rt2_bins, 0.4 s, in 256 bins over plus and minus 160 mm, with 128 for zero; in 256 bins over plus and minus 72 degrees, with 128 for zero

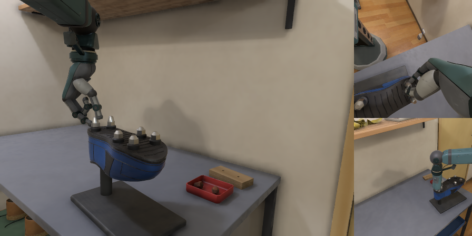R 341 430 214, 40 -45 -80, -54 59 -60, 6, tips 14 31 124, 17 60 125, 6 44 69. Base. Camera 209 -186 328, 51 84 -17, 86 -51 4

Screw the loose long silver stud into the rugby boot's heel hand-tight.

0 131 129 128 128 128 38 255 128 128 128 128 128 128 128 128 128 128 128 128
